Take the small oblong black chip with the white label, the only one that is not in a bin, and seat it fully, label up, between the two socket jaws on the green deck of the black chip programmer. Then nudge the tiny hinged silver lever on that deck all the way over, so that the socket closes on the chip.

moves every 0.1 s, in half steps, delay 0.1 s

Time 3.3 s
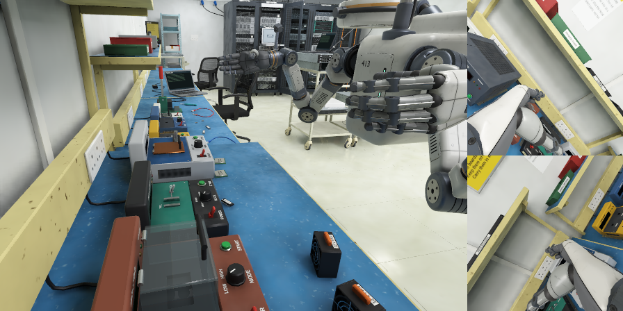C522 R499514494448501414415515551096t515488623i521606624m504606625r487607622l472604602e578567541 L545513351422506562561493579096t515512623i521394624m504394625r487393622l472396602e608569374

hold
Lm500502500
Li498500500m500519499r500511501l500502501
Li496500500m500544485r500542494l502524507
Li495500500m501555462r502564467l506554496
Lm502542456r503552448l507562468
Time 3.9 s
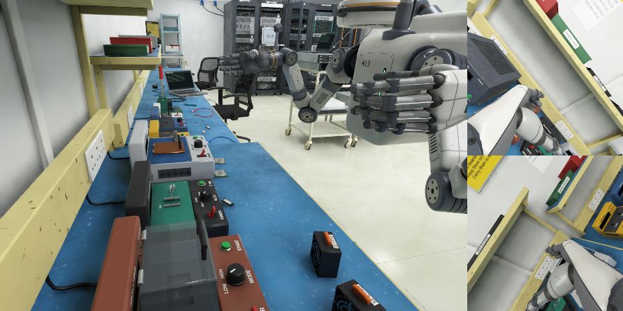C522 R499514494448501414415515551096t515488623i521606624m504606625r487607622l472604602e578567541 L545513351422506562561493579087t515512623i518395624m504427618r487421620l473410608e608569374

Li498500500m502519468r502525456l504538454
Lm501505486l502512462
Lm501501494r500500495l500500484
Lt500499500i500501500m500500496r500499495l501500494
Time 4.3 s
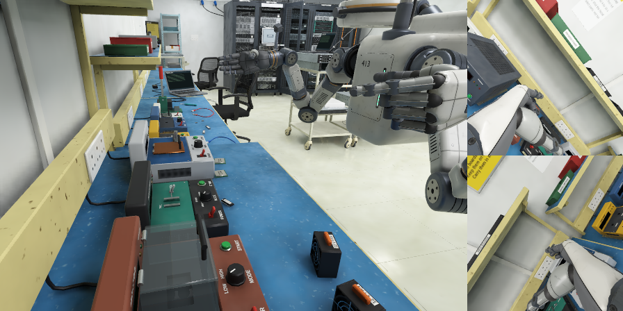C522 R499514494448501414415515551096t515488623i521606624m504606625r487607622l472604602e578567541 L545513351422506562561493579072t515512623i516395624m506457578r490461571l478461563e608569374

L495506509492500502500t500489501i500511501m500500497
L486518524477498508500t500486501i500512501
L475532541464496512500t500486499i499515495
L467542555450496515500t500489493i500514488
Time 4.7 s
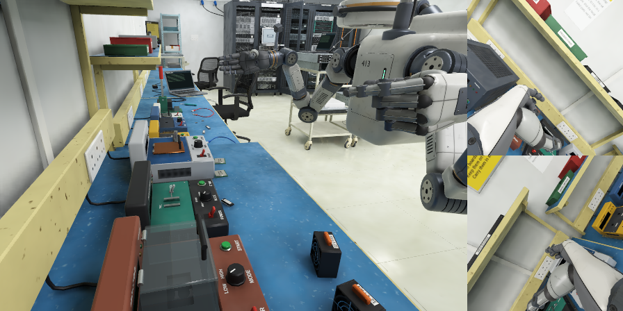C522 R499514494448501414415515551096t515488623i521606624m504606625r487607622l472604602e578567541 L543516354421510560561504579055t515501624i516406625m506457575r490460567l479461559e608571377

L463548562442498518500t500487485i500513483
L465550563442500518500t501487491i500506498m500500499r500500499e537528576
L465550563441500515500t500485496i501511498m500500497r500500497l500499498e567518552
L465550563439502514500t500498494i500501496m500500499r500500499l500500501e578506528
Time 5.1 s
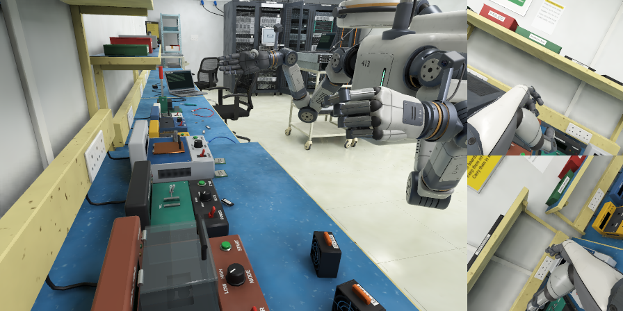C522 R499514494448501414415515551096t515488623i521606624m504606625r487607622l472604602e578567541 L535528367418524552557544569031t516484613i515421614m506457574r490460566l479461559e611579394

L463550562439504514500t500495496i501507495m500500499r500500499l500500499e575496505
L462550559441504511500t501488494i502512495m500500497r500499498l500500498e561490489
L464550560441506508500t500500497i500500497m500500501r500500501l500500501e533492491
L463550562439508507500t500507498i499492498m500500502
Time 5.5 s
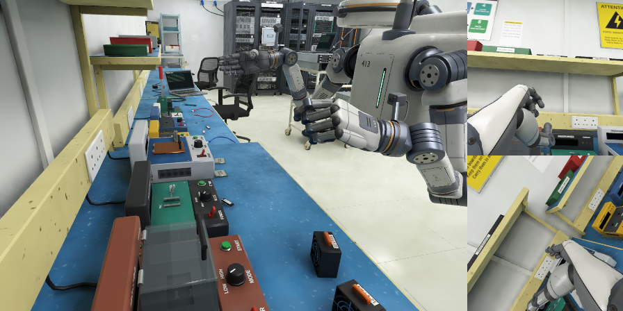C522 R499514494448501414415515551096t515488623i521606624m504606625r487607622l472604602e578567541 L526540381417539540554574540015t516474608i517433608m506456571r490460564l478461557e627579397

L460552563438510504500r500500502l500500502
L462554563439512502500
L463554562440514501500
L463552562439514498500
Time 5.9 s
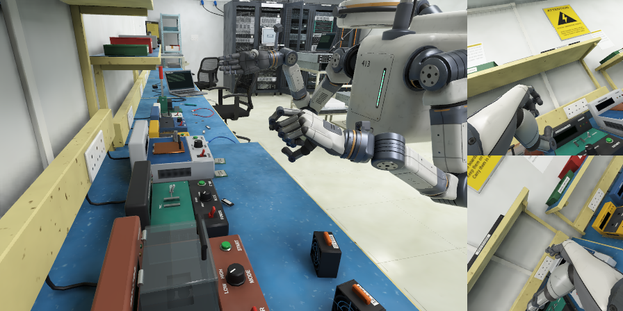C522 R499514494448501414415515551096t515488623i521606624m504606625r487607622l472604602e578567541 L518553394419552527553584498030t516484607i516422607m506457574r490460566l478461560e627578395

L461554561441516494500e465500485
L462556559444516489500e456502489
L465558558444518485500e449502492
L466558557445518480500
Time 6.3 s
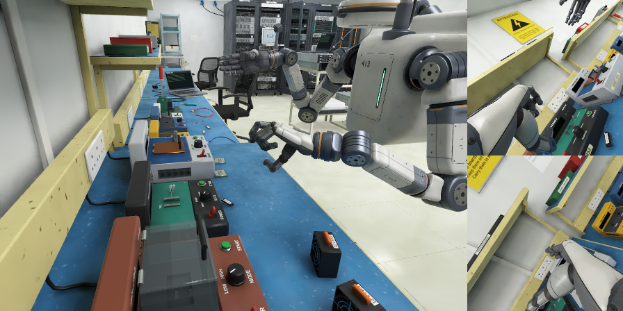C522 R499514494448501414415515551096t515488623i521606624m504606625r487607622l472604602e578567541 L510566407425565510555570455030t516484607i516422607m506457574r490460566l478461560e620579392

L466560552451516473500
L469564542457510462500
L477566528466504454500
L484570516475496447500
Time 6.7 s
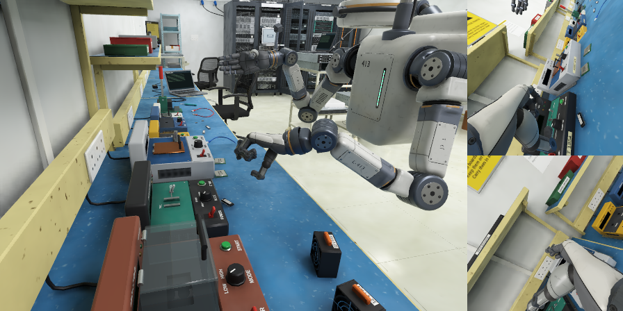C522 R499514494448501414415515551096t515488623i521606624m504606625r487607622l472604602e578567542 L504581416444582490562535430030t516484607i516422607m506457574r490460566l478461560e605578392

L489570508481492452500e436480500
L493568505485494462500e454482497
L495558502490496476500
L498540503497498489500
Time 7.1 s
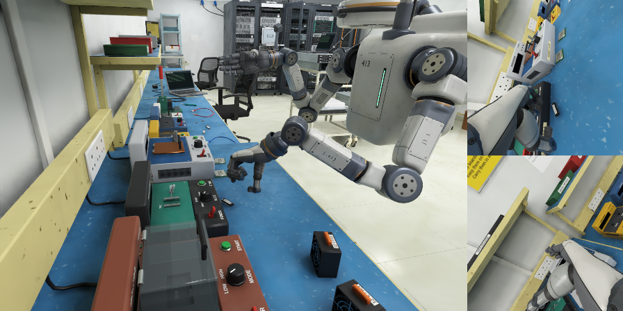C522 R499514494448501414415515551096t515488623i521606624m504606625r487607622l472604602e578567542 L503596417474593476572502430030t516484607i516422607m506457574r490460566l478461560e591574393

L499522502
L500510500
hold
hold
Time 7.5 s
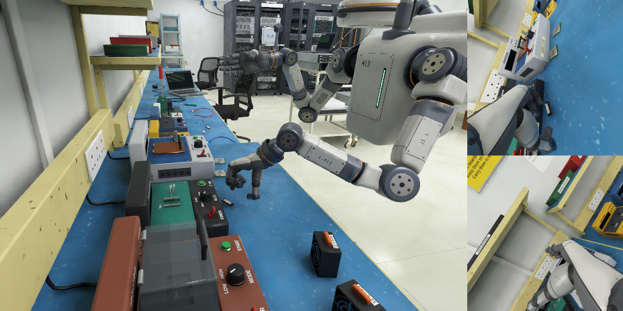C522 R499514494448501414415515551096t515488623i521606624m504606625r487607622l472604602e578567541 L503601417476594475572500431030t516484607i516422607m506457574r490460566l478461560e590575394

L500500500
L498502499
L498506499
L497508498
L497510496
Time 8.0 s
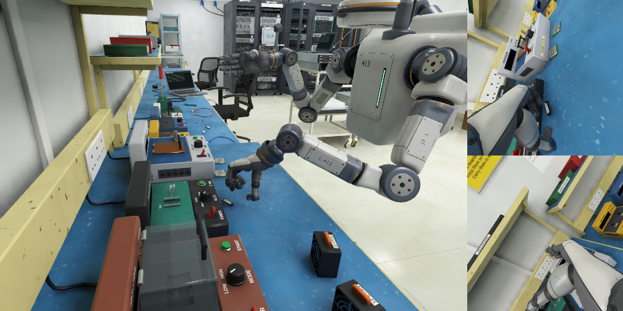C522 R499514494448501414415515551096t515488623i521606624m504606625r487607622l472604602e578567541 L502602416476594475572500431030t516484607i516422607m506457574r490460566l478461560e590575394

L496510495
L496510495
L495508497
L497508498
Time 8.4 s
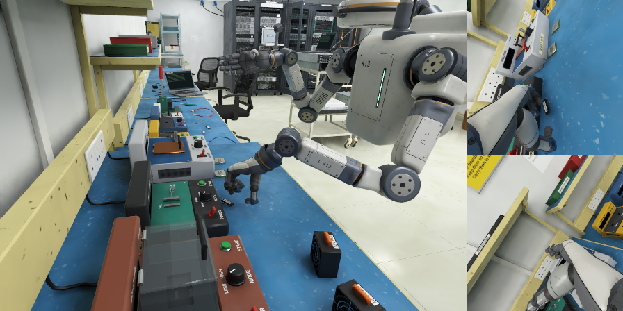C522 R499514494448501414415515551096t515488623i521606624m504606625r487607622l472604602e578567541 L502604415476594475572500431030t516484607i516422607m506457574r490460566l478461560e590575394

L497510498
L497510498
L494508499
L494508499e494496494
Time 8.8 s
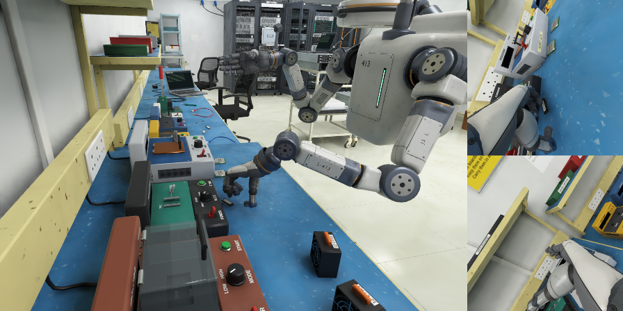C522 R499514494448501414415515551096t515488623i521606624m504606625r487607622l472604602e578567541 L501606415476594475572500431030t516484607i516422607m506457574r490460566l478461560e590575394

L496510500e493494487
L496510500e494494485
L496508500500502500500
L497508498
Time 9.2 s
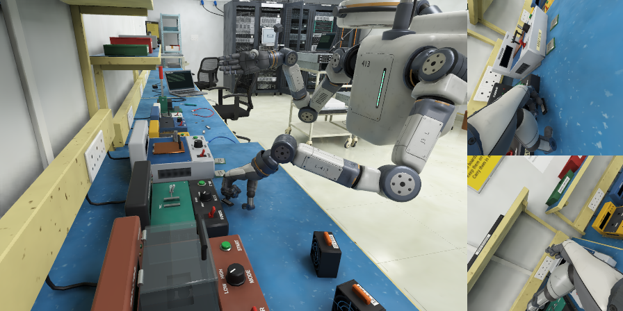C522 R499514494448501414415515551096t515488623i521606624m504606625r487607622l472604602e578567541 L500608415476594475572500431030t516484607i516422607m506457574r490460566l478461560e589574392

L496508500
L500500500
Li500499501
hold
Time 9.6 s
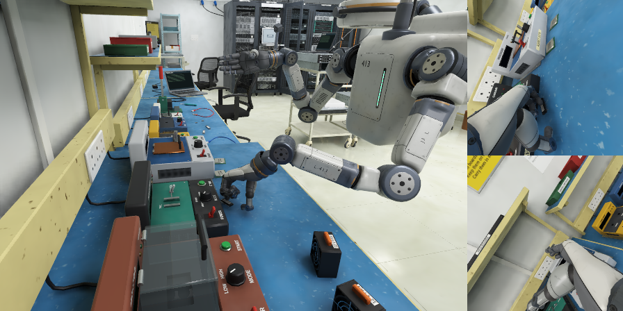C522 R499514494448501414415515551096t515488623i521606624m504606625r487607622l472604602e578567542 L499608415476594476572500430030t516484607i516422607m506457574r490460566l478461560e589573392

Li500500501
Li500500501
hold
L502502501
L511502501
L519502504
L527504506
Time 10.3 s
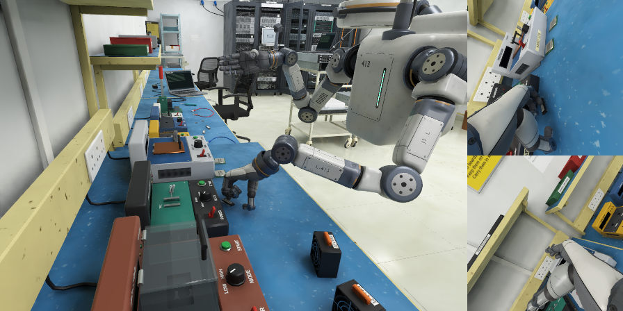C522 R499514494448501414415515551096t515488623i521606624m504606625r487607622l472604602e578567542 L501608415476594476572500430030t516484607i516422608m506457574r490460566l478461560e590574391

L535504508
L539502508
L540504506499498497500
L539504508
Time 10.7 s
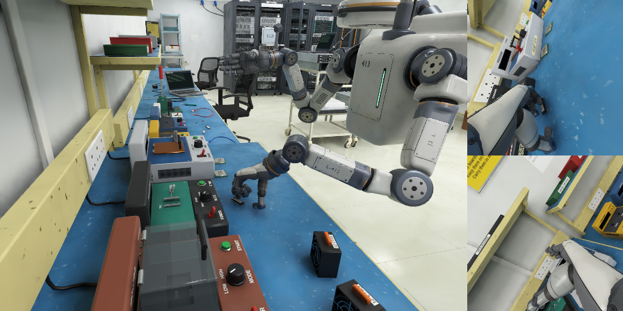C522 R499514494448501414415515551096t515488623i521606624m504606625r487607622l472604602e578567542 L508608417476594475572500430030t516484607i516421608m506457574r490460566l478461560e596575391

L539504508
L533504507
L523504504
L512504502
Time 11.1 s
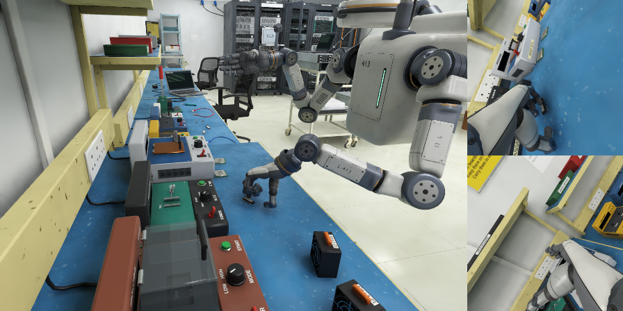C522 R499514494448501414415515551096t515488623i521606624m504606625r487607622l472604602e578567542 L515608418476594475572500431030t516484607i516421608m506457574r490460566l478461560e602577390

hold
hold
hold
L498482499507500492500
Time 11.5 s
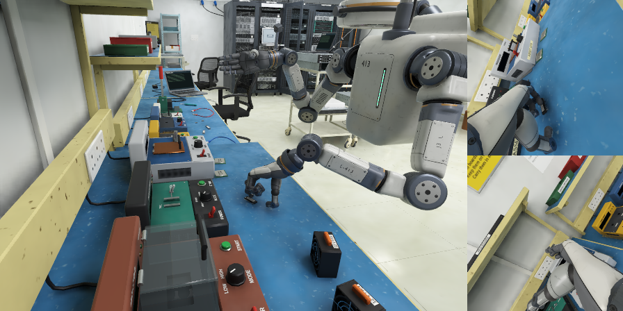C522 R499514494448501414415515551096t515488623i521606624m504606625r487607622l472604602e578567542 L516608419476594475572500431030t516484607i516422607m506457574r490460566l478461560e603577390

L497462501516502484500
L491462504526504474500
L488476505535504462500
L487490507540504458500
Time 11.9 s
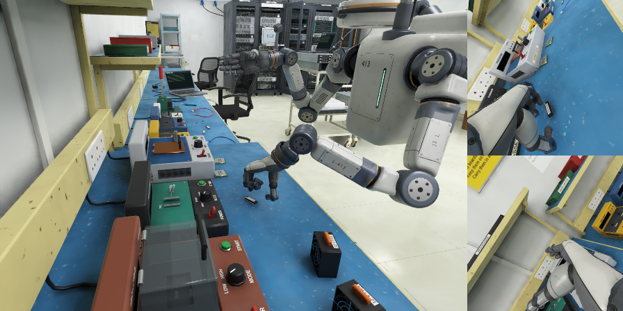C522 R499514494448501414415515551096t515488623i521606624m504606625r487607622l472604602e578567542 L516602420491599490571499430030t516484607i516421608m506457574r490460566l478461560e597575389

L488498505539504460500
L490502506533502466500
L493506505525502475500
L496510503518502485500
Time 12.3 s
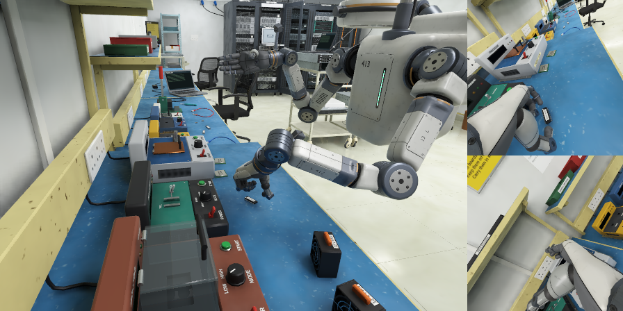C522 R499514494448501414415515551096t515488623i521606624m504606625r487607622l472604602e578567542 L514601422519597517570499429030t516484607i516421608m506457574r490460566l478461560e585570389

L497512501509500492500
L497510501
L498504499501500498500
L500502500
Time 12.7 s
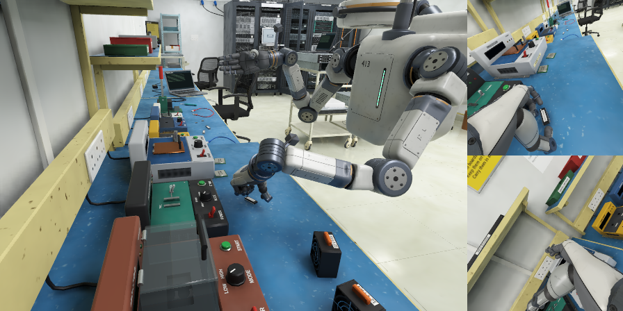C522 R499514494448501414415515551096t515488623i521606624m504606625r487607622l472604602e578567542 L514603422525594524570500428030t516484607i516421608m506457574r490460566l478461560e582569390

hold
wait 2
L497502501
L496504503
L495506504499500502500
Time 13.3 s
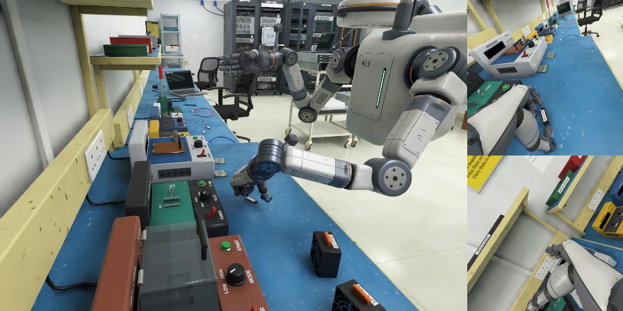C522 R499514494448501414415515551096t515488623i521606624m504606625r487607622l472604602e578567542 L514604422525594524570500428030t516484607i516421608m506457574r490460566l478461560e581569391

L495508504
L495510504
L495510504e497496494
L496510503e499496490
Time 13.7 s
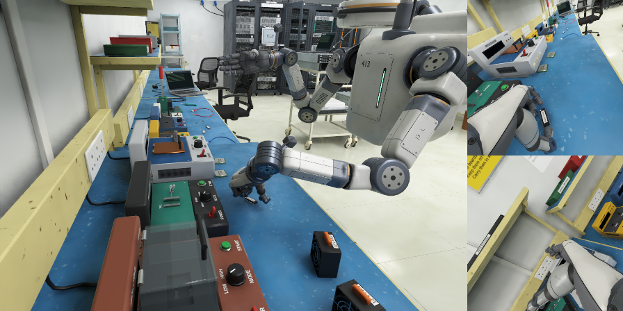C522 R499514494448501414415515551096t515488623i521606624m504606625r487607622l472604602e578567542 L513605423524594524570500428030t516484607i516421608m506457574r490460566l478461560e581569391

L499512502e500498496
L499512502
L500512500
L500510500
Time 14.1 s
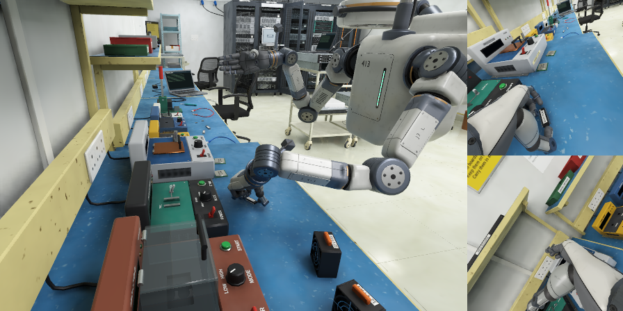C522 R499514494448501414415515551096t515488623i521606624m504606625r487607622l472604602e578567542 L512608424524594524570500428030t516484607i516421608m506457574r490460566l478461560e581568390

L500510500
L500510500
L500510500
L500500500
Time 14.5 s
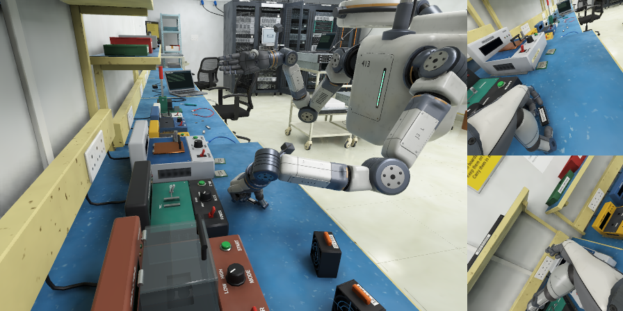C522 R499514494448501414415515551096t515488623i521606624m504606625r487607622l472604602e578567542 L512610424524594524570500428030t516484607i516421608m506457574r490460566l478461560e581569391

hold
hold
hold
Lt500501500
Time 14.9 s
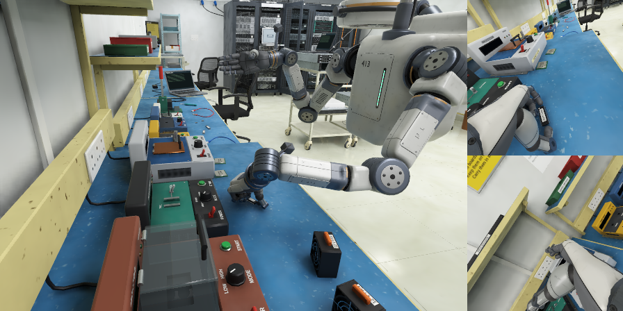C522 R499514494448501414415515551096t515488623i521606624m504606625r487607622l472604602e578567541 L512610424524594524570500428030t516484607i516421608m506457574r490460566l478461560e581569391

hold
L502500501t501495500i501505500
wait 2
Lt500496499i500506499
hold
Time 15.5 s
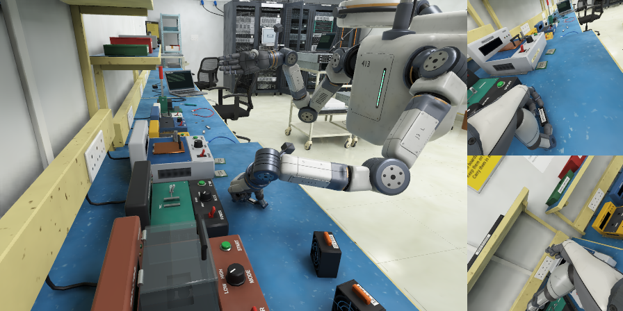C522 R499514494448501414415515551096t515488623i521606624m504606625r487607622l472604602e578567542 L513610424524594524570500428024t517480607i517426608m506457574r490460566l478461560e581569391

L500502500t500502499i500501499
Lt500499500i500502499m500500499r500500499l501500499
L500502500t500497499i501504498m500500497r500500497l501500497
hold
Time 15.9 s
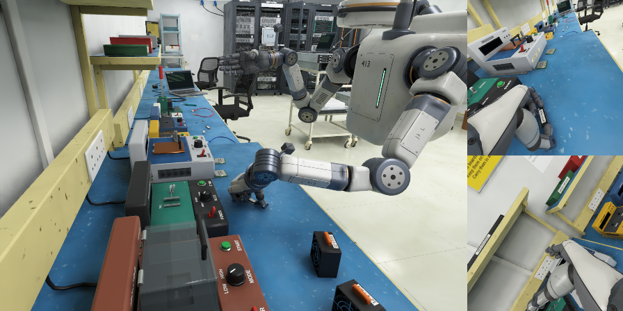C522 R499514494448501414415515551096t515488623i521606624m504606625r487607622l472604602e578567542 L513610424524594524570500428023t517480606i517428607m506456574r490460565l479461559e581569391

L500502500t500495499i501505499m500500497r500500497
Lm500500497r500500497l501499498
L500504500m500500497l501499498
Lm500500497r500500497l500499498
L499502502
Lm500500497r500499497l500500498
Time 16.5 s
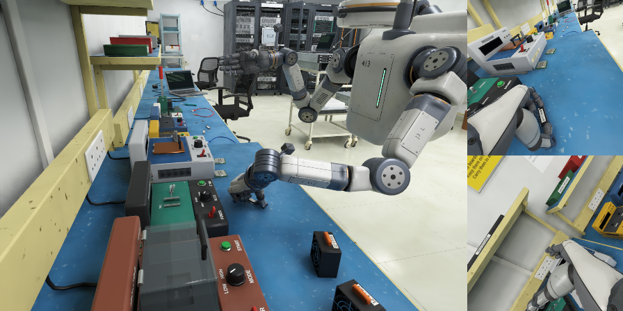C522 R499514494448501414415515551096t515488623i521606624m504606625r487607622l472604602e578567541 L512610424524594524570500429022t517479606i517428607m506456568r490460561l479460555e581569391

hold
Lm500500497r500499498l500499498
hold
Lm500499498r500499498l500499498
hold
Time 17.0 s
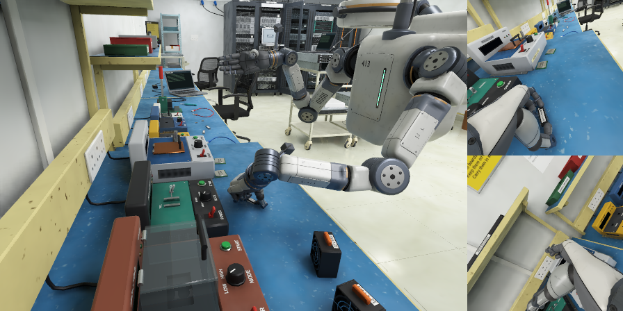C522 R499514494448501414415515551096t515488623i521606624m504606625r487607622l472604602e578567541 L512610424524594523570500428022t517479606i517428607m506456564r490459557l478459552e581569391

hold
L500496500r499499499
L501488498501500503500
L501472498500498504500
L499460497498494508500
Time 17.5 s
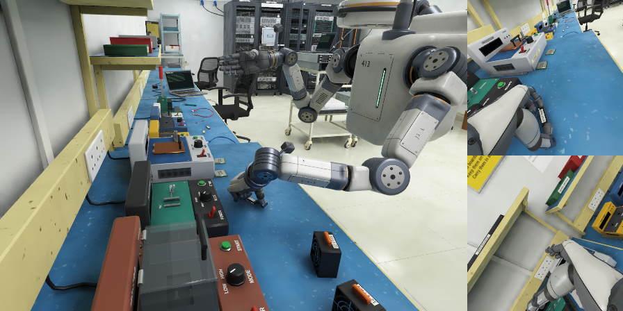C522 R499514494448501414415515551096t515488623i521606624m504606625r487607622l472604602e578567541 L512609424524594524570500428022t517479607i517428607m506455563r490458556l478458551e581569390

L495444497496488519500
L493432496495480529500
L494430494495474538500
L492432493493470544500
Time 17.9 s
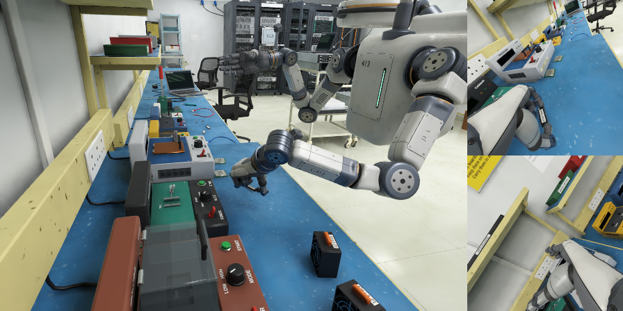C522 R499514494448501414415515551096t515488623i521606624m504606625r487607622l472604602e578567542 L511597423508597522575508435022t517479607i517428607m506455563r490458556l478458551e586570388

L491438495497468546500
L491444492500468548500
L489450491503470548500
L487452490507470548500e558526549
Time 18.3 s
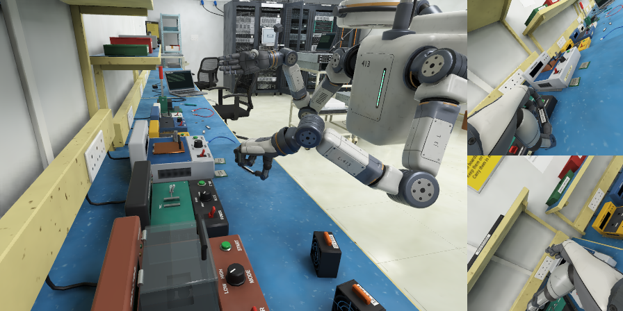C522 R499514494448501414415515551096t515488623i521606624m504606625r487607622l472604602e578567542 L507584422470594516581534452022t517479607i517428607m506455563r490458556l478458551e598576389

L479456488511468545500e547520547
L469462485516466541500e531512531
L449472480525466528500e498506524
L430488474535468511500e463500525
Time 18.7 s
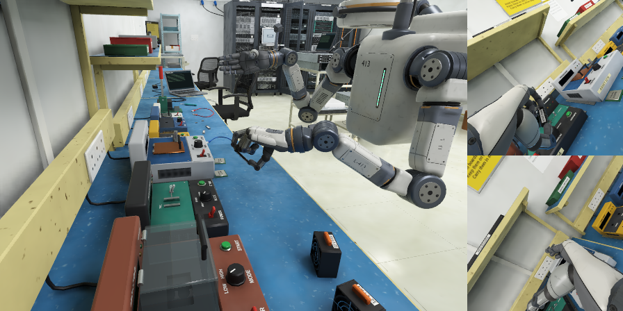C522 R499514494448501414415515551096t515488623i521606624m504606625r487607622l472604602e578567541 L501573419437577511573564475022t517479607i517428607m506455563r490458556l478458551e608580398

L417508472536474488500e430488506
L413528472534482469500e410474481
L414538473529486461500e403460464
L420544475523490463500e409450458
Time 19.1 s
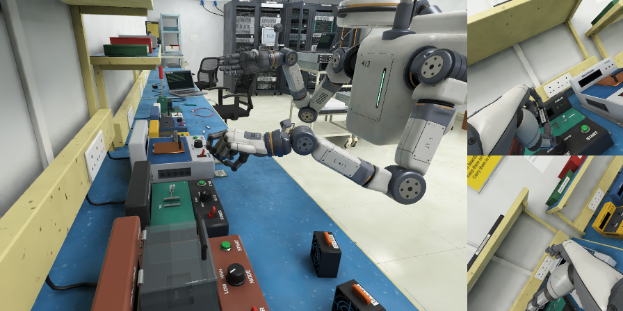C522 R499514494448501414415515551096t515488623i521606624m504606625r487607622l472604602e578567541 L484574413438577518579561507022t517479607i517428607m506455563r490458556l478458551e595577398

L425544478517492466500e417444460
L436542483511494472500e429444471
L451534486505496480500e444454489
L463528488503498486500
